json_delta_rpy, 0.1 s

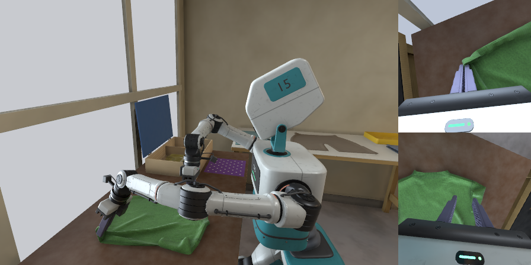R 400 73 116, 2 24 -97, 6 97 24, 45. L 731 159 36, 47 4 -88, -23 -96 -16, 3. Base. Camera 284 814 631, 10 -96 -27, -99 -11 0

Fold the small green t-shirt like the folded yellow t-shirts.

{"right": {"position": {"x": -2.7, "y": 5.8, "z": -0.4}, "rotation": {"roll": 0.0, "pitch": 0.3, "yaw": 0.8}}, "left": {"position": {"x": -4.0, "y": 11.9, "z": -0.9}, "rotation": {"roll": 0.1, "pitch": -0.2, "yaw": 0.6}, "grip": 0.04}, "base": {"forward": 1.4, "left": 0.0, "turn_left": -1.0}}
